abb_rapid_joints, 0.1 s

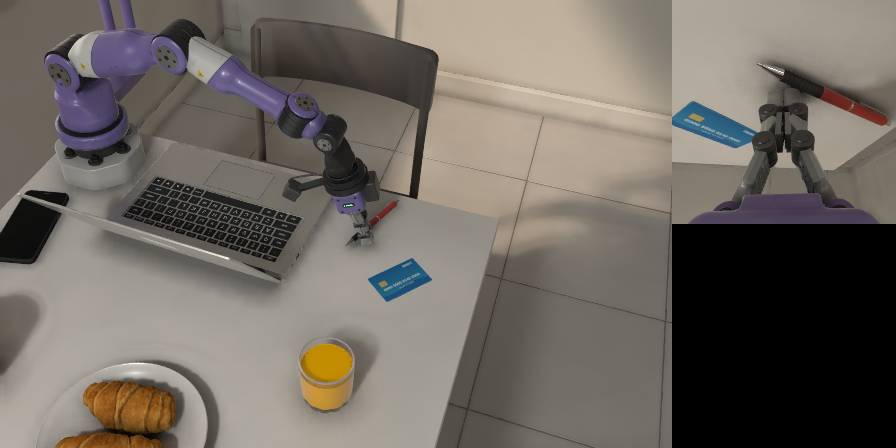R joints 6 62 53 -8 50 -13, 507 -29 16, 27 6 -96, -24 97 -1, 0. Camera 733 -826 866, -23 67 -71, 94 34 1
MoveAbsJ [6.3,61.5,52.7,-8.2,50.0,-13.3], vmax, fine, tool0;
g_MoveTo 0.0;

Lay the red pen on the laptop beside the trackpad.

MoveAbsJ [5.2,57.3,59.8,-9.6,50.8,-19.8], vmax, fine, tool0;
g_MoveTo 0.2;
